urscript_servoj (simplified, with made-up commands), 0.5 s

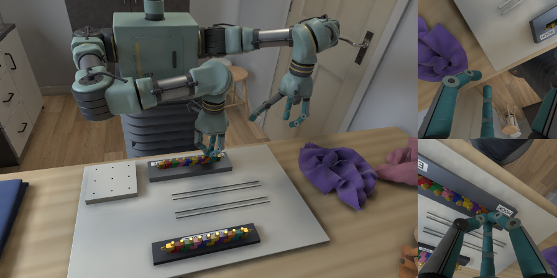R joints 90 -2 -83 92 -130 119 143, 423 104 71, 0 0 -100, 1 100 0, 0, tips 0 -6 147, 7 4 148, -5 4 147. L joints 115 61 -98 111 -116 122 -83, 427 335 162, 0 0 -100, -1 -100 0, 86, tips 0 111 126, 18 -10 146, -18 -10 147. Torso joints 244. Base. Camera 987 -84 584, -75 24 -62, 26 96 6
right: servoj([1.5777, -0.0306, -1.4475, 1.5975, -2.2740, 2.0841, 2.5032])
right: rq_move(255)
right: set_thumb([0.000, -0.006, 0.147])
right: set_index([0.007, 0.004, 0.148])
right: set_middle([-0.005, 0.004, 0.147])
left: servoj([2.0041, 1.0726, -1.7081, 1.9328, -2.0288, 2.1349, -1.4523])
left: rq_move(101)
left: set_thumb([0.000, 0.111, 0.126])
left: set_index([0.018, -0.010, 0.146])
left: set_middle([-0.018, -0.010, 0.147])
set_torso([0.244])
set_base([0.000, 0.000, 0.0000])

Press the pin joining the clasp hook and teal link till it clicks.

right: servoj([1.6162, -0.0852, -1.4379, 1.5228, -2.2507, 2.0974, 2.4804])
right: set_thumb([0.000, 0.004, 0.142])
right: set_index([-0.007, -0.004, 0.139])
right: set_middle([0.006, -0.003, 0.139])
left: servoj([2.0052, 1.0726, -1.7076, 1.9344, -2.0288, 2.1359, -1.4513])
left: set_thumb([0.000, 0.113, 0.125])
left: set_index([0.019, -0.010, 0.147])
left: set_middle([-0.019, -0.010, 0.147])
set_base([0.000, 0.000, 0.0002])
